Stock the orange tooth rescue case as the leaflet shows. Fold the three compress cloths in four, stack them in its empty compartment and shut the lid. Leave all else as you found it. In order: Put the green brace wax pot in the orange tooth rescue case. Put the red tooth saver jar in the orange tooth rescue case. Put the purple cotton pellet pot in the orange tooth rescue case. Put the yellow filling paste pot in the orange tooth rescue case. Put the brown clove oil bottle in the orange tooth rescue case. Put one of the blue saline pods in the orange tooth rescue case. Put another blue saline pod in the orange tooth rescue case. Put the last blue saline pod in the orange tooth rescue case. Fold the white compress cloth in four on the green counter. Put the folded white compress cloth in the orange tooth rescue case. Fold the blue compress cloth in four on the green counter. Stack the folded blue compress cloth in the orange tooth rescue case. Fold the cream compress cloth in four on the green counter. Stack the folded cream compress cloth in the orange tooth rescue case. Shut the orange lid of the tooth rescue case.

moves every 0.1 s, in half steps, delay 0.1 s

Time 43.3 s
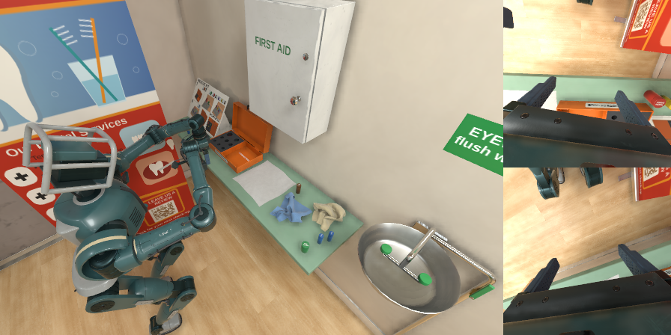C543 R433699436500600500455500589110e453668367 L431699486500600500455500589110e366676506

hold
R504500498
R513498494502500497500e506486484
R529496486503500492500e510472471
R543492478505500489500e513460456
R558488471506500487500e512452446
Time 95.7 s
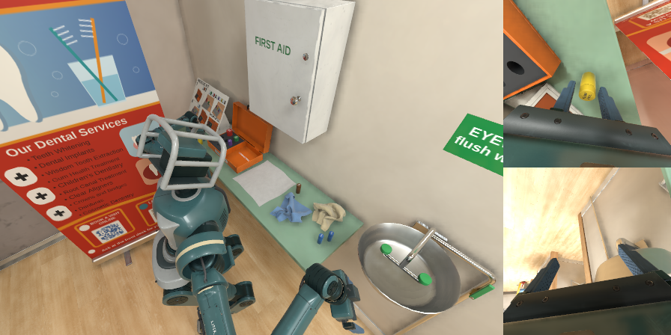C543 R568689304558582497506500600110e486671256 L407726560502595530400500507038e363671482

L500500500500500500495
hold
L500500500500500500495
hold
L500500500500500500495
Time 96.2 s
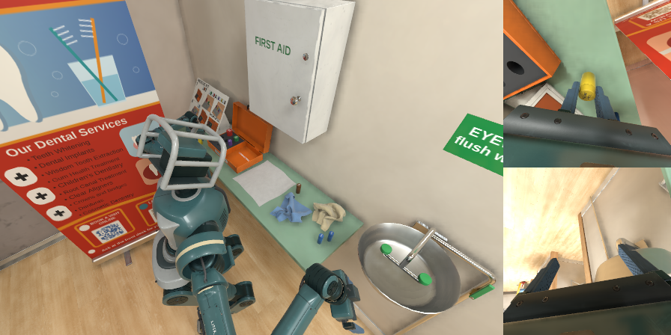C543 R568689304558582497506500600110e486671256 L407726560502595530400500507028e363671482

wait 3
L500500500500500500495
hold
hold
L500490500
L500478500
L500456500
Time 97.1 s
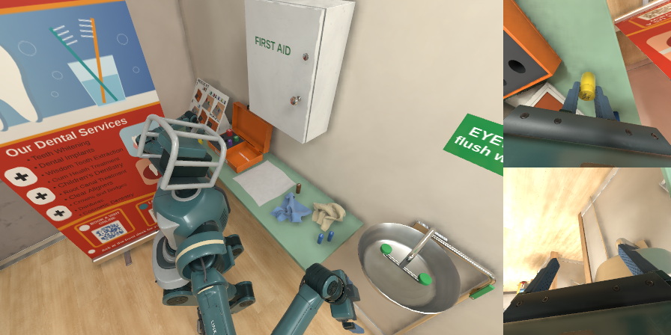C543 R568689304558582497506500600110e486671256 L407724560502595530400500507027e363670482

L500440500
L501438498e502490501
L504448498500502500500e504496505
L522460493500504500500
L543472486500508500500
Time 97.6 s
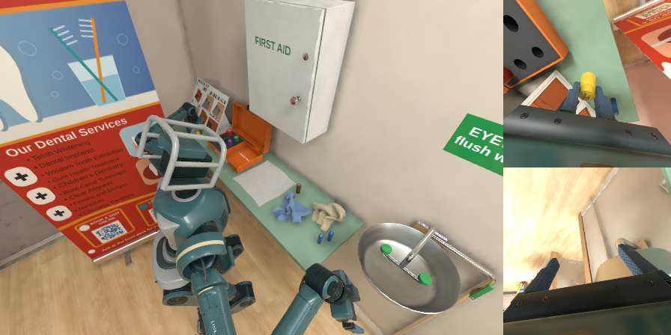C543 R568689304558582497506500600110e486671256 L408710560502595530400500508027e363668482

L569480479500508500500
L584484475500508500500
L592488475500510500500
L590494476500510500500
L592498482500508500500
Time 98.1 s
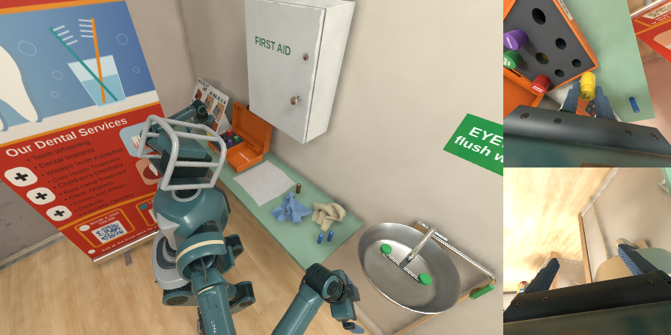C543 R568689304558582497506500600110e486671256 L430706553504595530401499516027e370666491

L592502489501508498500
L591506493500508500500e550510548
L582510497500508500500
L554516498
L524522499501504498500
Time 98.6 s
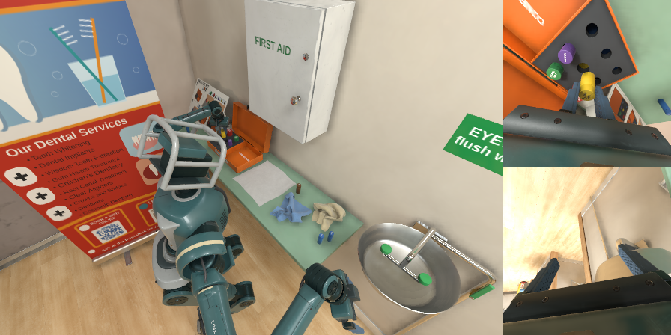C543 R569690304558582497506500600110e486671256 L451708552506595530403499522027e382667502

L507524500
L503524499
L500514500
hold
hold
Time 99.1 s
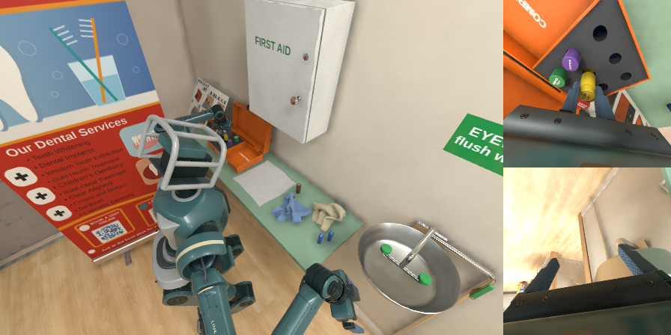C543 R568689304558582497506500600110e486671256 L452712552507595530403500524027e382667501

hold
L500500500
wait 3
L502502501
L502504501
L500508500
L500508500
L500508500
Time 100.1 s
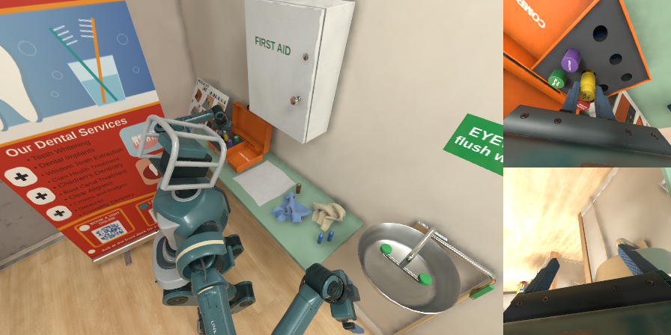C543 R568689304558582497506500600110e486671256 L452713552507595530403500524027e382667501

L500508500
L500510500
L498510499
L498508499
L500508500
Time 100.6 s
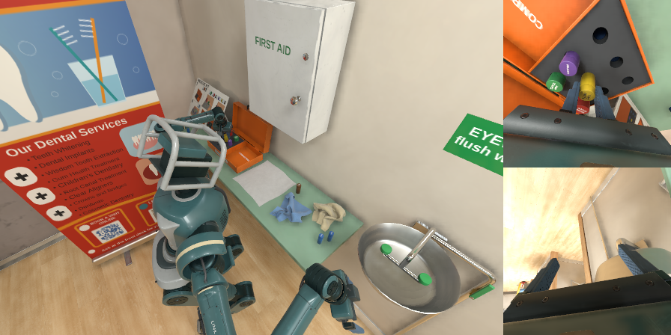C543 R568689304558582497506500600110e486671256 L452716552507595530403500524027e381667501

L500508500
L500508500
L500508500
L500510500
L500510500
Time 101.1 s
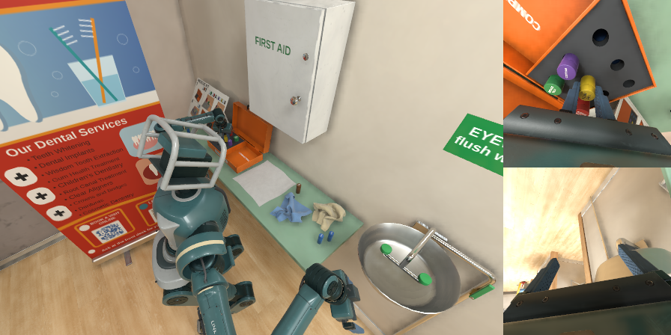C543 R568689304558582497506500600110e486671256 L452718552507595530403500524027e382666501

L500508500
L500508500
L500508500
L500508500
hold
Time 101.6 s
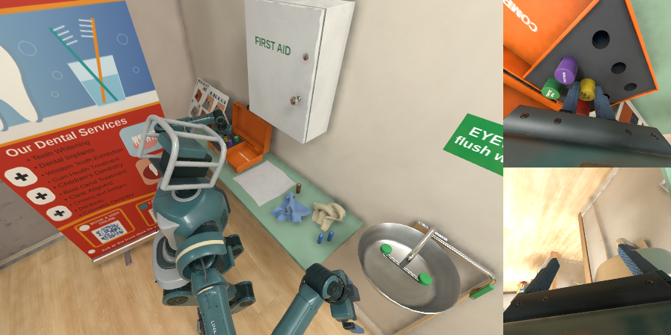C543 R568690304558582497506500600110e486671256 L452720552507595531403500524027e382666501

hold
L500500500
hold
hold
hold
L500502500500500500515
L500502500500500500514
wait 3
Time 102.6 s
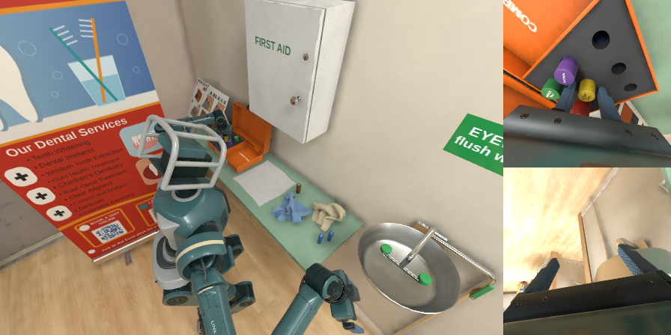C543 R568689304558582497506500600110e486671256 L452720552507595530403500524041e382666501

hold
L500490500
L500476500
L500458500
L503446499500502500500
L509454489504510498500
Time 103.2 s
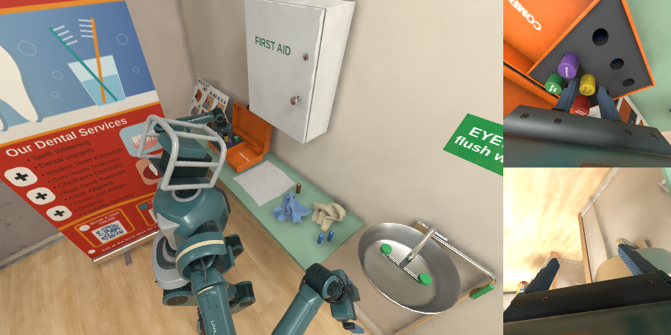C543 R568689304558582497506500600110e486671256 L452714552507595530403500524041e382666501

L520470477508520496500
L531482461509526497500
L541486446509526497500
L551490435511526495500
L554492430511526495500e504510505
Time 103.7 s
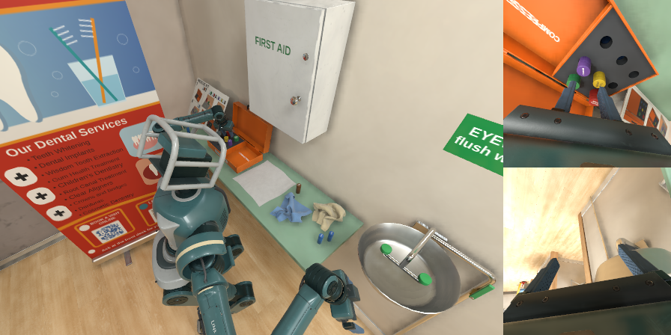C543 R568689304558582497506500600110e486671256 L460707542516592535409500542041e380666500

L554498430508526496500
L553500432505528496500
L554500433502528497500
L558502431502528497500
L562504429501528498500
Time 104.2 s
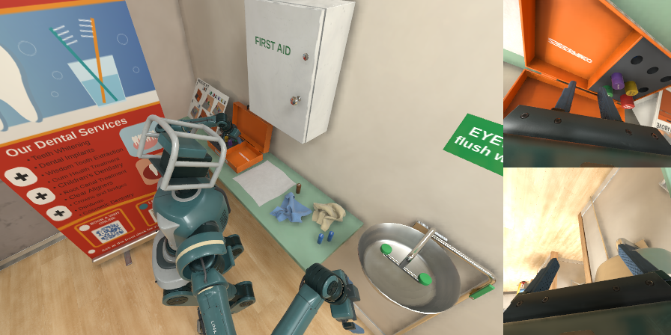C543 R568689304558582497506500600110e486671256 L473706526527589536421500561041e384667503

L564504425501528498500
L566504424501528496500
L567504425501528496500
L568504423502528497500
L570504424502528497500
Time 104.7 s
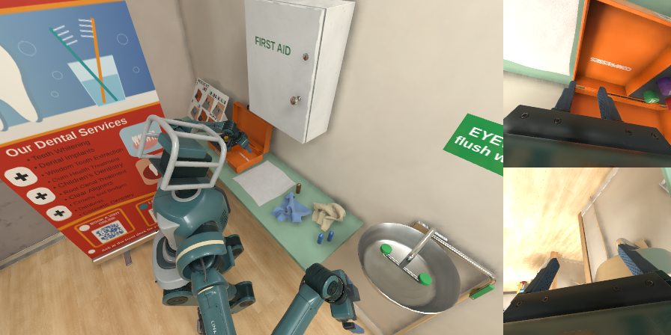C543 R568689304558582497506500600110e486671256 L492707504539588528441501581041e402670513

L569506426501528498500
L568506427501528498500
L566506426501524498500e594514515
L565504428501520498500e595510508
L566504431501520498500
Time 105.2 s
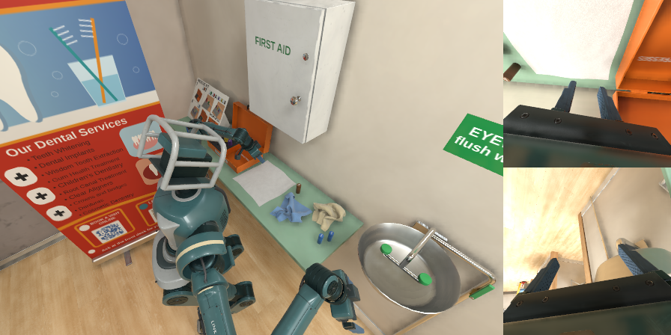C543 R568689304558582497506500600110e486671256 L508709487545587520460500592041e422674517

L567506432498518499500
L569508433498518499500
L569508433500518500500
L569508433500520500500
L569506436500518500500
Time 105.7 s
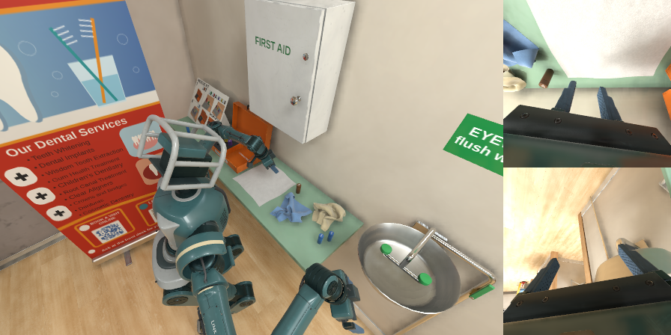C543 R568689304558582497506500600110e486671256 L528711467548587511478500598041e453678513

L571508437498518499500
L571508437499518497500
L562508443501518498500e562504465
L554506452500514500500e554496466
L539504466498510499500
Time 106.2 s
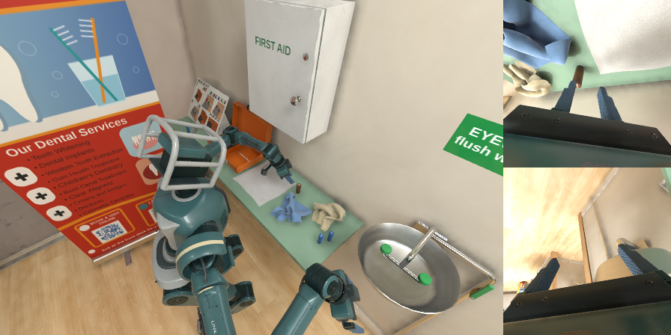C543 R568689304558582497506500600110e486671256 L546713451550587503494500600041e472679503

L526502479
L511500491
L502500497501502498500
hold
hold
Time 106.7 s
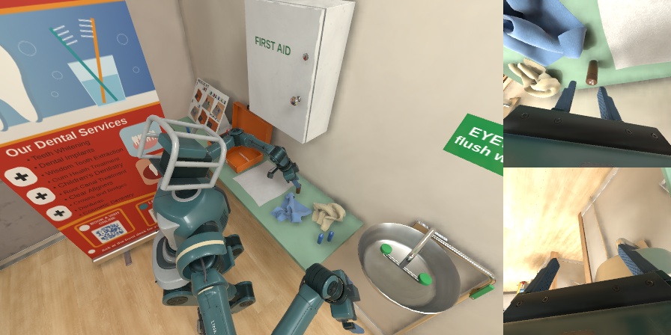C543 R568689304558582497506500600110e486671256 L551713447550587501498500600041e474680501

L502504501
L503510502
L507516504
L508522506499500502497
L508526506
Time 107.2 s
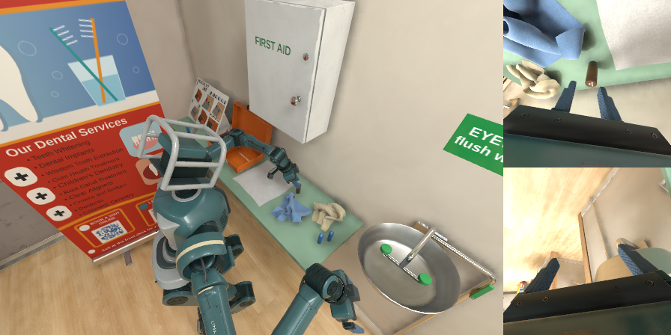C543 R568689304558582497506500600110e486671256 L552716447550586501498500600041e474681501

L508528506
L508526506
L508524506
L507518504
L505512503
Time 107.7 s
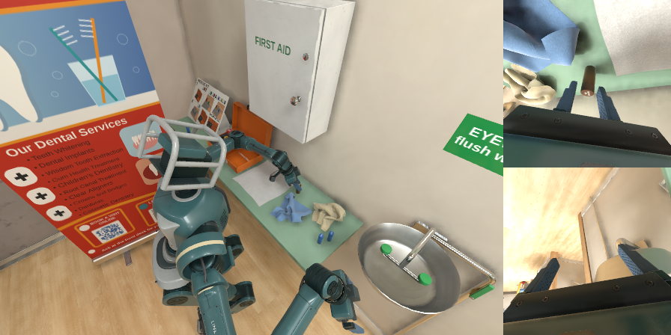C543 R568689304558582497506500600110e486671256 L554722449550587500498501600038e474684501

hold
hold
hold
L500500500500498500495
hold
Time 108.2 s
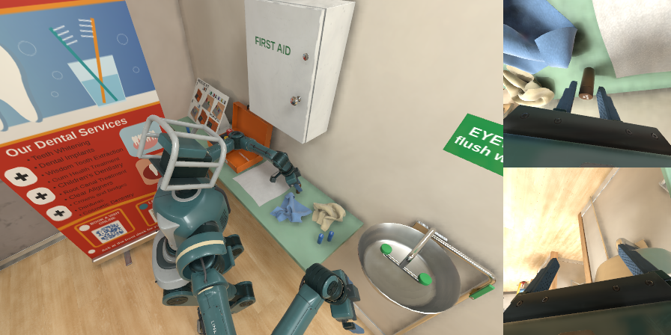C543 R568689304558582497506500600110e486671256 L555724449550587500498501600038e474685501

hold
L500500500500500500495
hold
L500500500500500500495
hold
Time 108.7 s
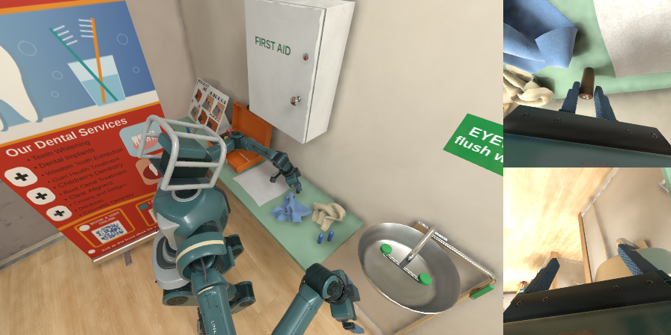C543 R568689304558582497506500600110e486671256 L555724449550587501497501600024e474685501

L500500500500500500495
hold
L500500500500500500495
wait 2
L494490501
L489478502
L477460509
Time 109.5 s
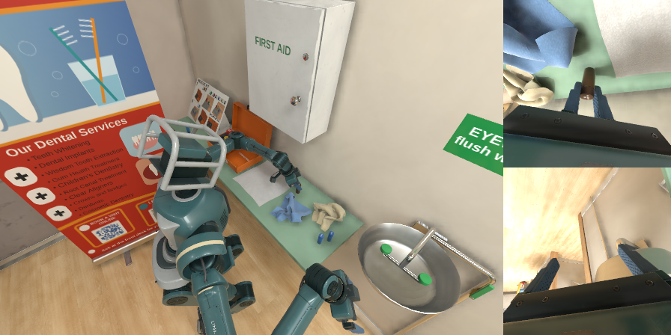C543 R568690304558582497506500600110e486671256 L554722449550587501497501600022e473684501

L466448515
L456452526500494500500
L447466537502488501500
L442476548502484501500
L437480554500482500500e436482534
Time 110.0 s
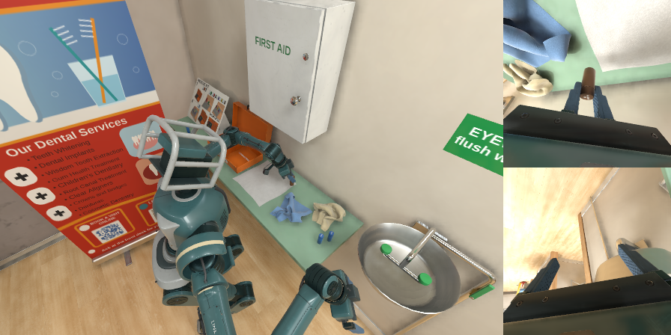C543 R568690304558582497506500600110e486671256 L543712456550587504492500600022e464679508

L434484562500480500500
L431486567499480502500
L428488572499480502500
L428490575500480500500
L427490574502480501500
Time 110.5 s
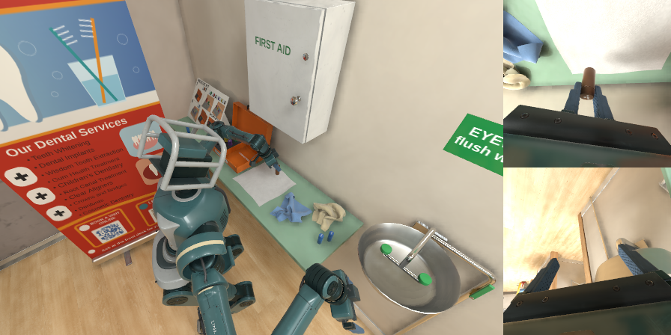C543 R568690304558582497506500600110e486671256 L525708473548587512474501597022e441676516

L428490572502482501500
L429490570500480500500
L430490569499480502500
L428488565499478502500
L427488562500476500500
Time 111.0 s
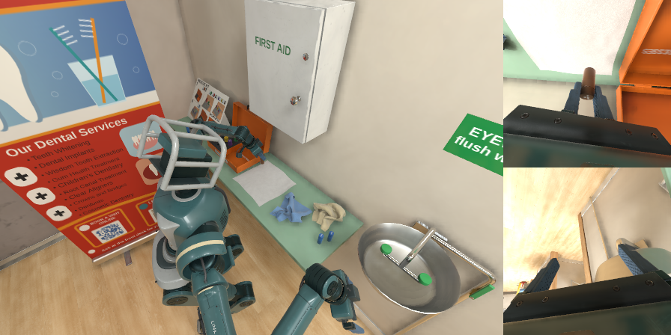C543 R568689304558582497506500600110e486671256 L505705492545587521457501590022e414672516

L427488562500474500500
L426488561502476501500
L426488561502476501500
L424488563500476500500e420498461
L426488564500476500500
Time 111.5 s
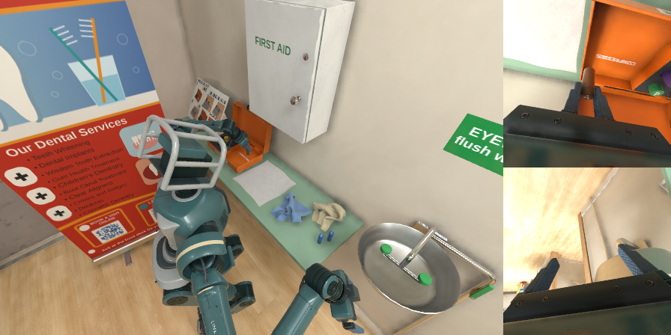C543 R568689304558582497506500600110e486671256 L485702508539587531438500578022e390669507

L428490565500476500500
L429492566500474500500
L433494568500474500500
L438498571501476503500
L441498574502476501500e473500475
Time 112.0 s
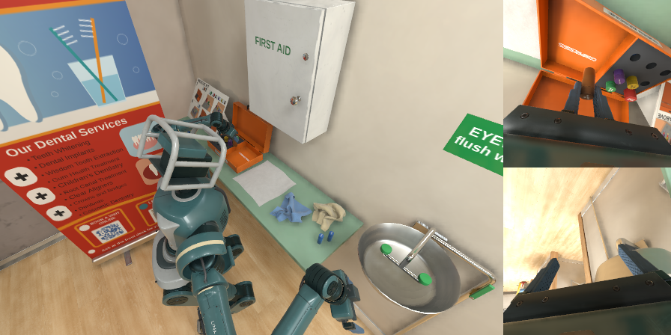C543 R568689304558582497506500600110e486671256 L467699525532587539422501562022e376668497

L441498578500476500500e476506479
L439500580500478500500
L439502580500478500500
L443504578502478501500
L451506578502478501500
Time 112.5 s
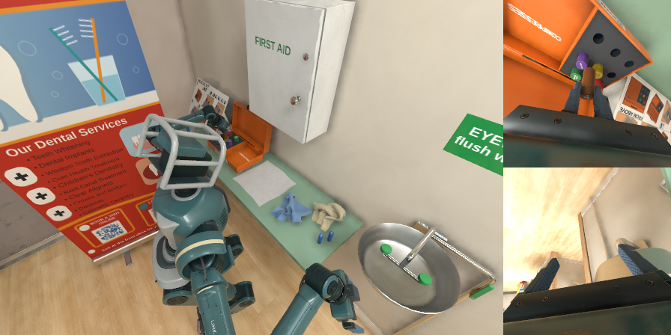C543 R568690304558582497506500600110e486670256 L451700546523587544411501545022e371668492

L463514576500482500500
L482530563500486500500e513504513
L496544543502490501500e513508513
L503540521
L503528507
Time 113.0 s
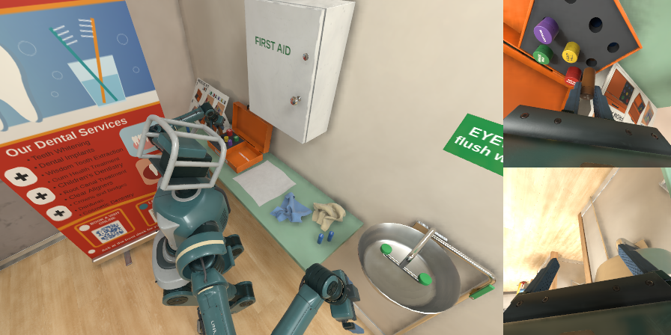C543 R568689304558582497506500600110e486671256 L444707562516587547406500533022e374668495

L500516500
hold
hold
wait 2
L499500497
hold
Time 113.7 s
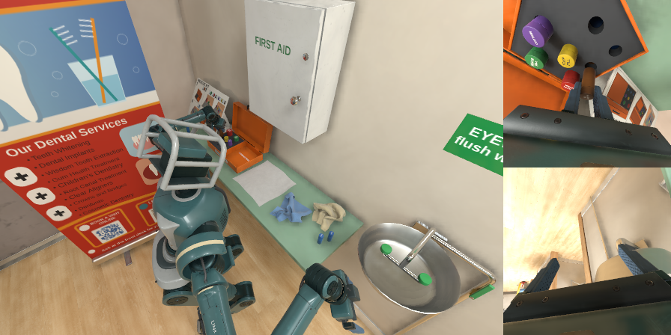C543 R568689304558582497506500600110e486671256 L444710562516587547405500533022e373668494

hold
L500502500
L500506500
L500508500
L500510500
L500510500
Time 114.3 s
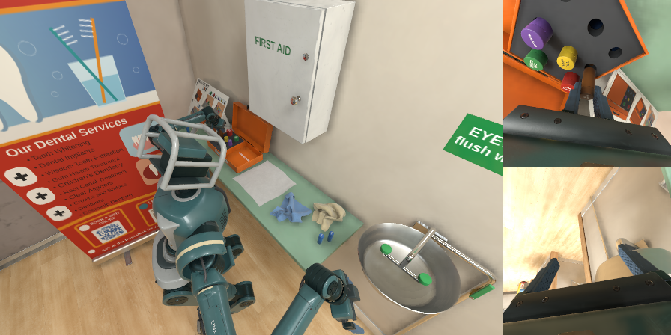C543 R568689304558582497506500600110e486671256 L444711562516587547405500533022e373668494

L500508500
L500508500
L500510500
L500510500
L500508500
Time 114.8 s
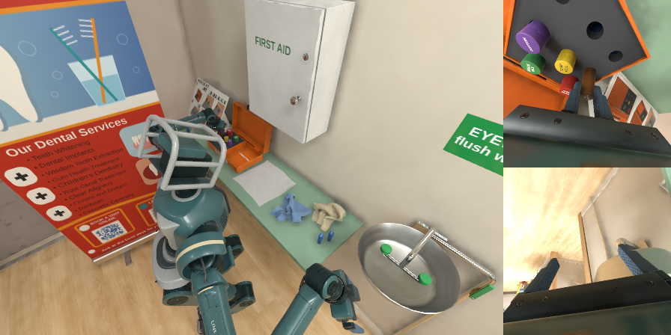C543 R568689304558582497506500600110e486671256 L444714562516587547406500533022e373668494

L500508500
L500508500
L500510500
L500510500
L500508500
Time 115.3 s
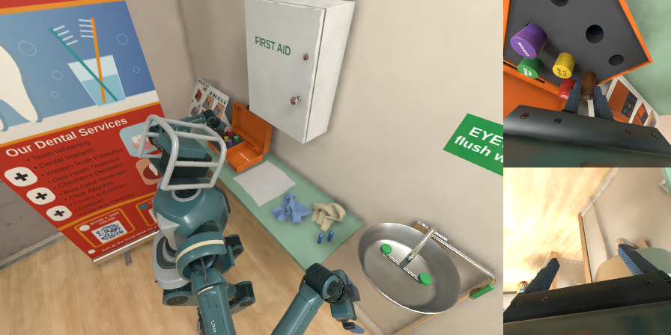C543 R568689304558582497506500600110e486671256 L444716562516587547406500533022e373668494

L500508500
L501510498
L501510498
L500506500
hold
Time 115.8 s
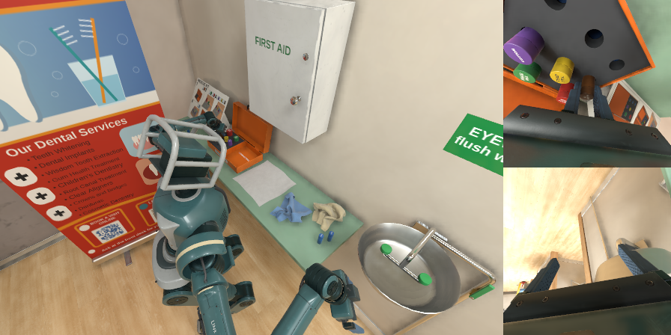C543 R568689304558582497506500600110e486671256 L444718562516587547405500533022e373668494

L500504500
hold
hold
L500500500
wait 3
L500500500500500500515
L500500500500500500513
hold
hold
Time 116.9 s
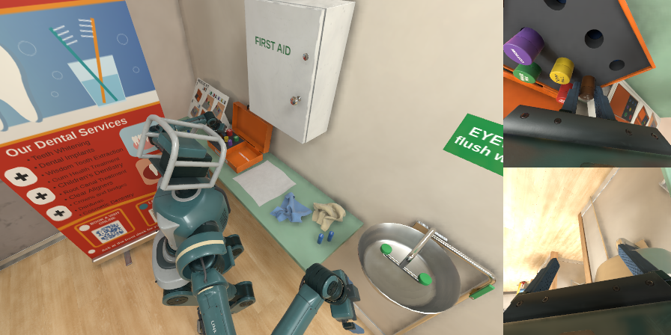C543 R568689304558582497506500600110e486671256 L444718562516587547406500533031e373668494

hold
hold
L500492500
L500480500
L500460500
L497448501501498498500
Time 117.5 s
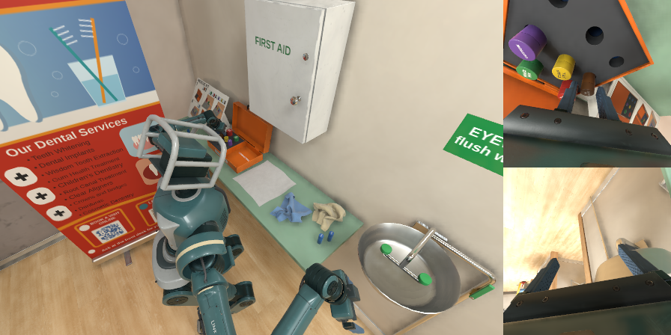C543 R568689304558582497506500600110e486671256 L444714562516587547406500533035e373668494

L492458502501490498500
L482478505500480500500
L467490509499476502500
L452492514500474500500
L437494518500472500500
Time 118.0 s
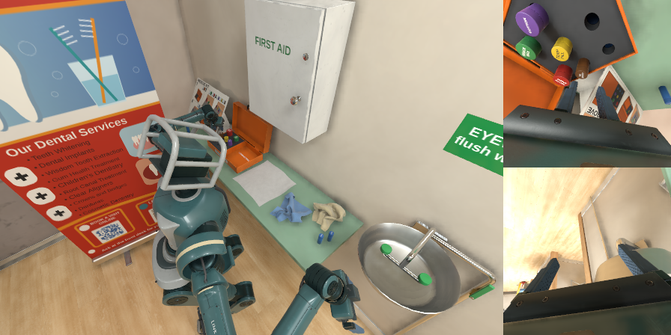C543 R568689304558582497506500600110e486671256 L438707564509586549401500517035e372666493

L428496522500472500500e482500481
L424498524500472500500e482504481
L423498525500472500500
L427500526500472500500
L432500527500472500500
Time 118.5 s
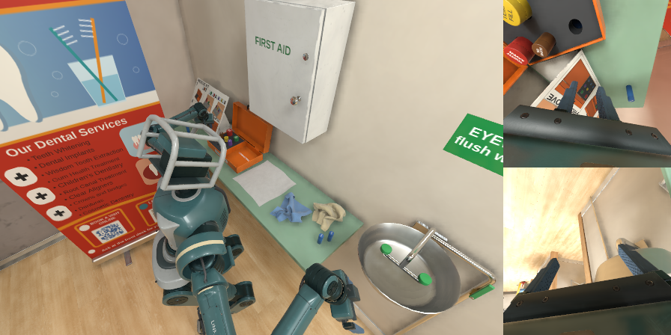C543 R568689304558582497506500600110e486671256 L418706570496587550400501491035e368666489

L436502527500474500500
L439504529499474502500
L440506532500472500500
L440510532500472500500
L439512534500472500500
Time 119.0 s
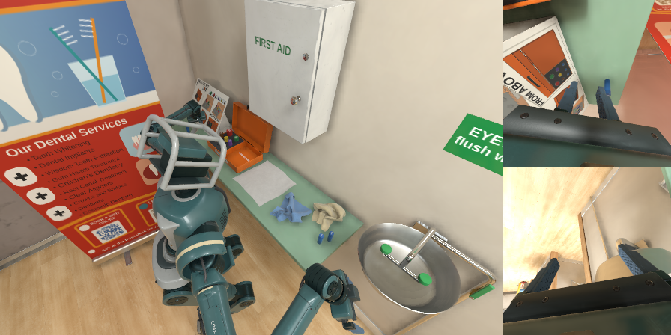C543 R568689304558582497506500600110e486671256 L401708578484587547406501466035e369665489

L441514535500472500500
L439516537500474500500
L441518538502474501503
L445518535502476501500
L454516532500478500500
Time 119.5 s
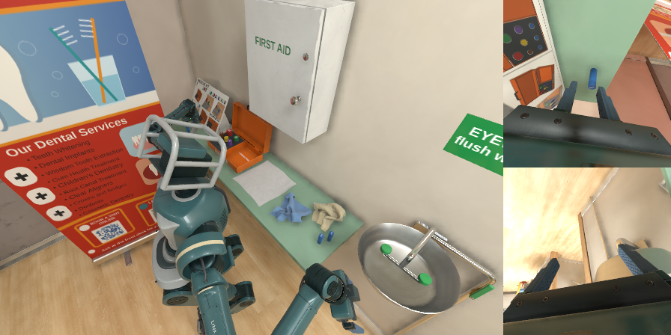C543 R568689304558582497506500600110e486671256 L387712586474587542416501446038e372665493

L467512524500484500500
L478508514499490502500
hold
L497500501502500501500
hold
